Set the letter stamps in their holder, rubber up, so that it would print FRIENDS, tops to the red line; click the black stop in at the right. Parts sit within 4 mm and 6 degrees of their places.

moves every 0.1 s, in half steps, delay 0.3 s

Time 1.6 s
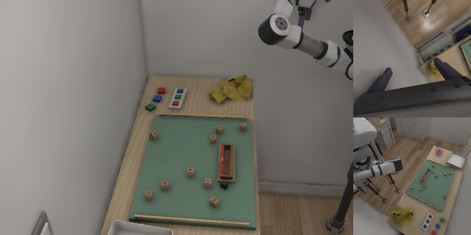C539 R628704656500600501451500413110e578671584

hold
E490500
E464501
E432501
E407502
E399502
E413502
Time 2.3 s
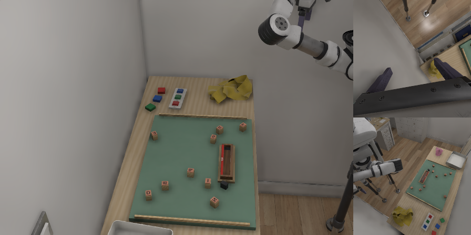C539 R628704656500600501451500413110e578671584

E444501
hold
hold
hold
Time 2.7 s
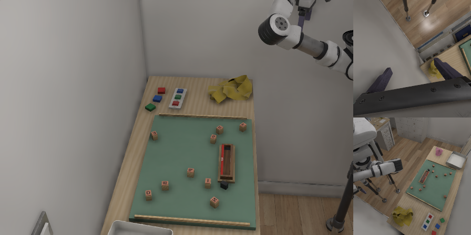C539 R628704656500600501451500413110e578671584

hold
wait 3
B501504504
B502510511
B504517520
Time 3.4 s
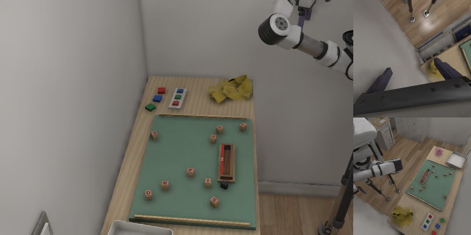C539 R628704656500600501451500413110e578671584

B505523527
B506529533
B507533538
B508537542
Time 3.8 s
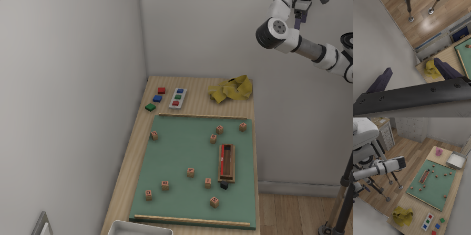C539 R620704649500600501454500411110e575671577

B508539545
B508540547
B508540546
B508539544
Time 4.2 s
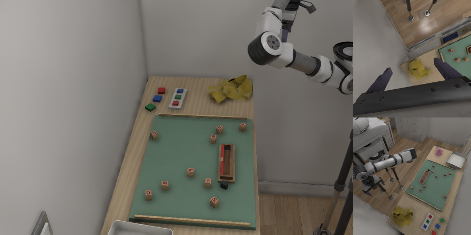C539 R600704625500600501465500406110e564671550

B508536541
B507531537
B506526531
B504521524
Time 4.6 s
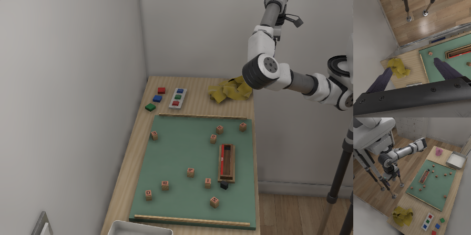C539 R580704595500600501479501402110e555671516

B503515517
B502508509
hold
hold
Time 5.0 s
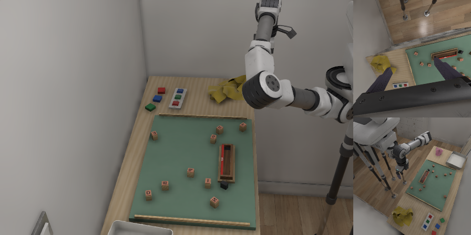C539 R570704575500600501487501401110e551671492

hold
hold
hold
hold
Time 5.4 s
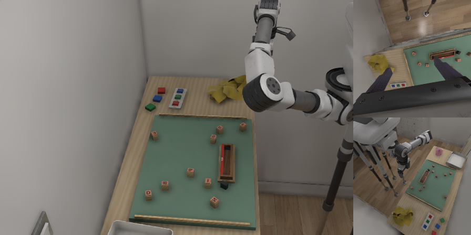C539 R569704574499600501488500401110e551671488

hold
R491504496500484500460
R481508494500464500460
R467514490500440500460
R456520486500420500500e519494472
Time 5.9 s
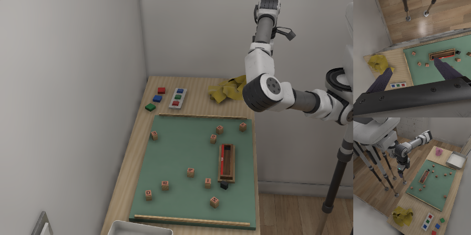C539 R569704573499600501488500401110e551671488

R451526482500410500460e513504472
R449530482500406500460e506512475
R448532484500404500465e507510479
R448534484500406500500e503516480
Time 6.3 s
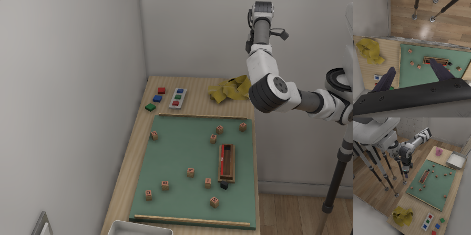C539 R562707571499600500531500405083e554669483

R450536484500406500500e502516482
R450540484500406500500e497522485
R451544482500408502500e497524485
R450548484500410502500e503510486
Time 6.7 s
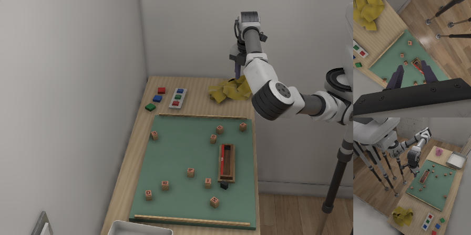C539 R551714567500600500586500448039e556672478

R452552485500410500500e496524489
R454556485500412500500e492532492
R454566485500418500500
R456574486498422500500
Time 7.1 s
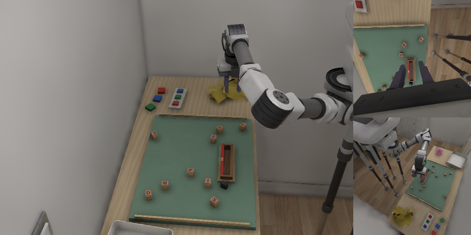C539 R540723564500600500599500516035e556676475

R462582487498428500500
R467592490500436502500
R475600492500450502500
R483600494500464502500
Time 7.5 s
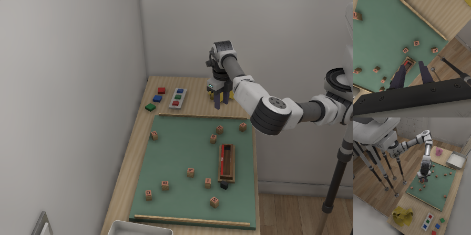C539 R529738560501600500570499571035e554681473

R490580498500480500500
R496554499
R500526500
R500508500500500502500
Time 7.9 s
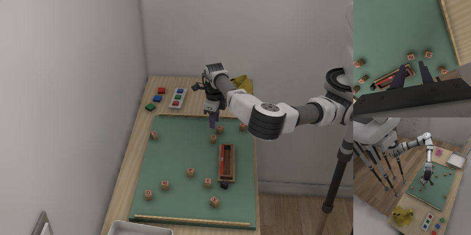C539 R523759558500600500537500593035e552687473

hold
hold
hold
hold
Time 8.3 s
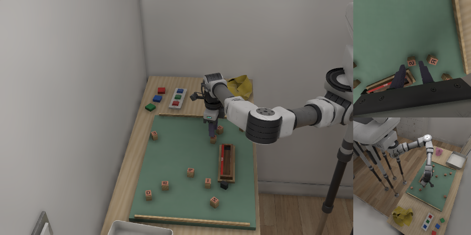C539 R523767558500600500534500594035e551690474

hold
R500506498502504500500
R500512498502506500500
R500520498500506500500
R500528500
R500532500
R500530500
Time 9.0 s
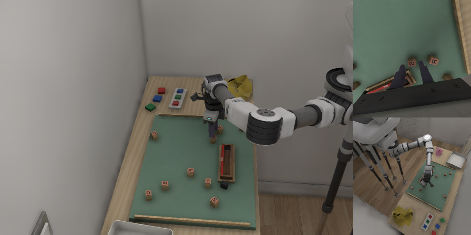C539 R523768558500600501536500593035e551691473

R500518500
hold
R500500500
hold
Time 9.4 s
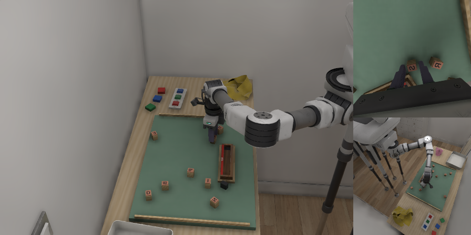C539 R523774558500600500538500593035e550694474

R500500500500500500465
hold
hold
hold
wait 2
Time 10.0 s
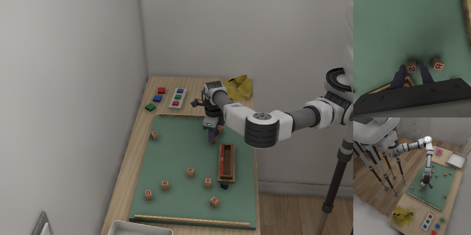C539 R523775558500600500538500593032e549694474

R500498500
R500482500
R500462498
R502452490500508500500
R503452476500518502500
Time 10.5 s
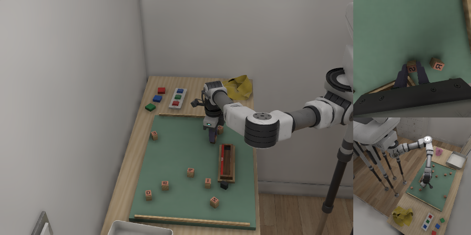C539 R523775558500600500538500593023e550694474

R510466449501540504500
R516484422500562508500
R517494408500572510500
R518498404498576510500e581512418
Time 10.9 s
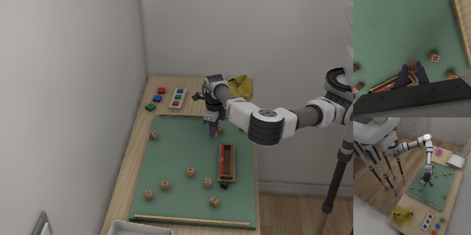C539 R523765556499600500544500590023e553689471

R520500404495578511500
R520500404493578511500
R520502406491574510500
R516502413491568510500
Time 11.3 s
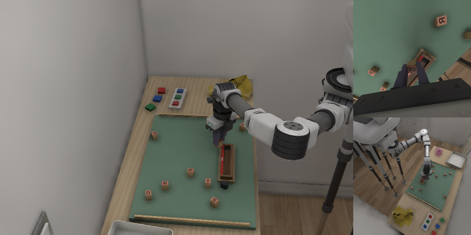C539 R527763537492600502582506557023e568690454

R513506435492552506500
R510508459495534505500
R503506480497518503500
hold
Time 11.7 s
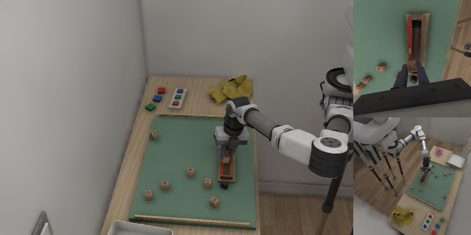C539 R531763516485599502599515505023e589692440

hold
hold
hold
hold
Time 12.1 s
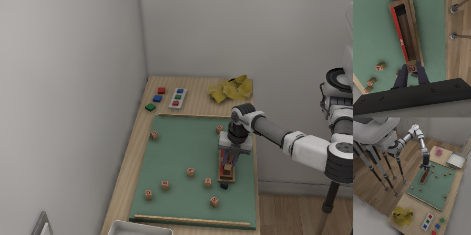C539 R532764510483598502598518488023e596693437

hold
R499514496
R496526491500502500500
R498524491
R501516494499500498500
R500512498499500487500
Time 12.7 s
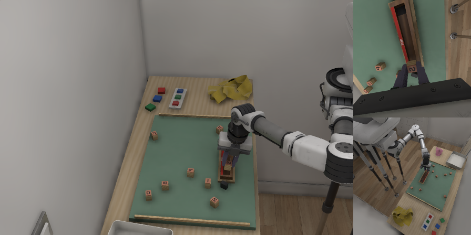C539 R532766510483598502598517488023e596693437

R498510500497500479500
R496512499497500477500
R498510500498500481500
R498506500498500489500
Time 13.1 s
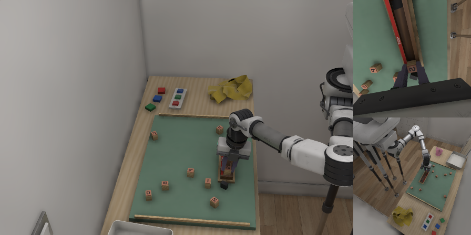C539 R532770509486599502598514487023e594695437

hold
hold
R500502500500500500512
hold
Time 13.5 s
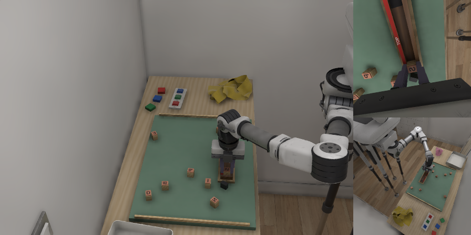C539 R531771509500600500599500487023e588695440

hold
hold
R500496500
R500482500
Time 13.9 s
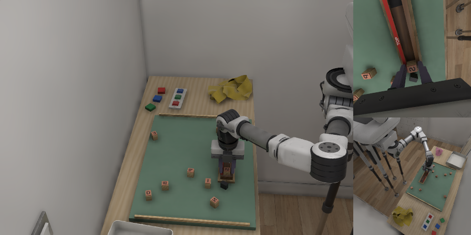C539 R531772509500600500599500487035e587695440

R493468496500504500500
R468470488500518500500
R439480482500534500500
R411490475500548500500
